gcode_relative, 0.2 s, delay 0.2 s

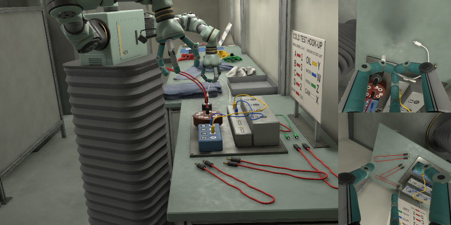R 476 -290 365, 26 -4 -97, -32 94 -13, 100, tips 0 -58 147, 50 29 147, -50 29 146. L 318 388 156, 0 0 -100, 31 95 0, 1, tips 0 8 130, 8 -4 131, -8 -3 130. Base. Camera 971 -1270 561, -46 84 -29, 88 46 -8

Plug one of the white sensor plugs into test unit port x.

T1 G91 G1 X0.0 Y0.0 Z0.0 A0.0 B0.0 C0.0 S100.3
T2 G91 G1 X0.0 Y0.0 Z0.0 A0.0 B0.0 C0.0 S0.0
